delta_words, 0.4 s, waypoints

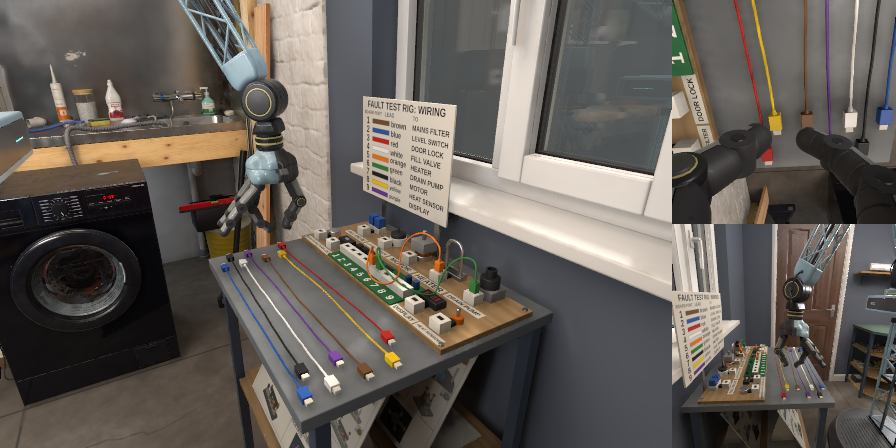R -146 341 899, 1 100 3, -94 2 -35, 20, tips 0 -23 176, 30 125 157, 0 20 178, -30 122 160. Base. Camera 447, -1 36 93, 100 2 0

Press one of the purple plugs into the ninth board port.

R left 91 down 39 away 61 tipnear 2 ccw 8 close 1t500500500i500500501m500500500r500504496 B500500500
